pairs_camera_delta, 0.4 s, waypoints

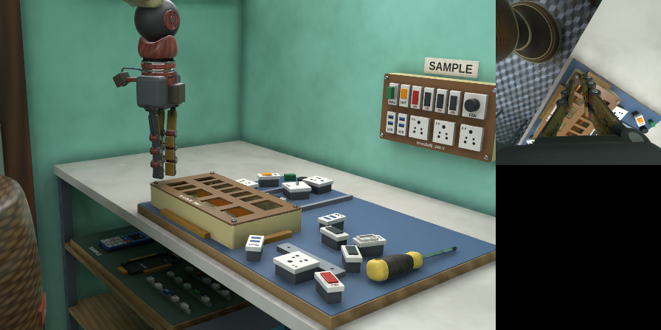R -168 4 1109, -1 97 26, 30 -24 92, 15. Camera 380, 2 -97 -25

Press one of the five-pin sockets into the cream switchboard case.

position x=+83 y=-8 z=+40 rotation rx=+0.1 ry=-29.3 rz=-7.9 grip=+39
